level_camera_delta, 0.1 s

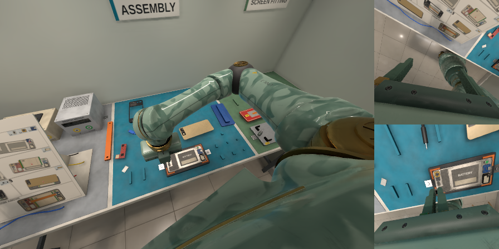R -75 436 190, 0 100 2, 95 0 32, 7. L -442 230 -35, 0 100 1, 83 0 55, 110. Base. Camera 1327, 0 78 63, 100 0 0

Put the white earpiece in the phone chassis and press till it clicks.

R503500501500500501493 L503498501500500501500 B500498500
